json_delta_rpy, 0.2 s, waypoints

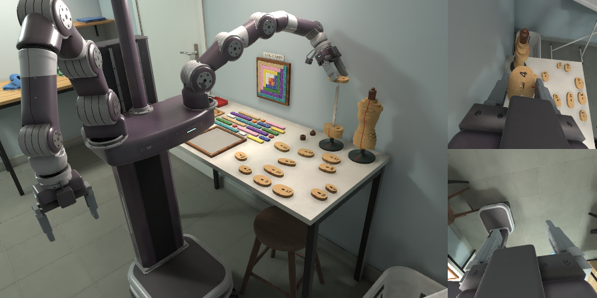R 307 -400 1006, 0 0 -100, 0 -100 0, 94. L 323 717 1089, 67 -7 -74, -11 -99 -1, 55. Base. Camera 1003 -499 1514, -67 56 -49, 67 74 -6

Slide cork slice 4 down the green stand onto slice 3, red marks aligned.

{"right": {"position": {"x": 0.0, "y": 0.1, "z": 0.0}, "rotation": {"roll": 0.0, "pitch": -0.1, "yaw": 0.0}}, "left": {"position": {"x": -0.2, "y": -0.1, "z": -7.3}, "rotation": {"roll": 0.0, "pitch": 0.0, "yaw": 0.1}, "grip": 0.48}, "base": {"forward": 0.2, "left": 0.0, "turn_left": 0.0}}
